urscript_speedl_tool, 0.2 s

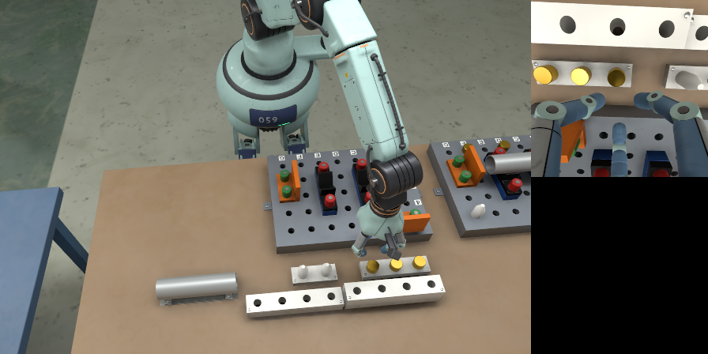R 216 875 442, 0 100 -5, -92 3 39, 40, tips 0 -28 147, 24 14 147, -24 14 146. Base. Camera 961, -2 81 59, 100 3 0

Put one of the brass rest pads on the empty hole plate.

speedl(in_tool([0.068, -0.059, 0.135, -0.11, -0.15, 0.07]), a=5)
rq_move(184)
set_thumb([0.000, 0.000, 0.000])
set_index([0.000, 0.000, 0.000])
set_middle([0.000, 0.000, 0.000])
set_base([0.000, 0.000, 0.00])
